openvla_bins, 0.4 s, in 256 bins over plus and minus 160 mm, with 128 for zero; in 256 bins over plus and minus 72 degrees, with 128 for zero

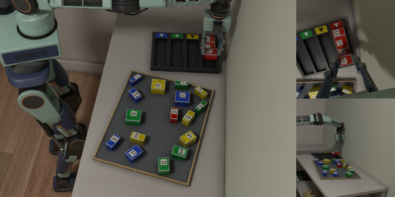R 253 -197 1687, -2 62 78, 100 5 -2, 49. Base. Camera 1288, 2 -62 -79

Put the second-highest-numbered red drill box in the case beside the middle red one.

128 138 140 129 128 128 80 128 128 128
